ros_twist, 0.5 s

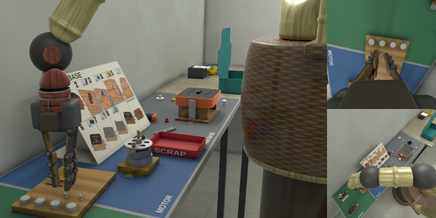R 445 533 66, 0 0 -100, 90 43 0, 20. Base. Camera -88 995 414, 49 -83 -27, -86 -51 0

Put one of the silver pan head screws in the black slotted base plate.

twist: {linear: {x: -0.007, y: 0.000, z: -0.028}, angular: {x: 0.00, y: -0.01, z: 0.00}}
gripper: {position: 0.020}
cmd_vel: {linear: {x: 0.000, y: 0.000}, angular: {z: 0.000}}
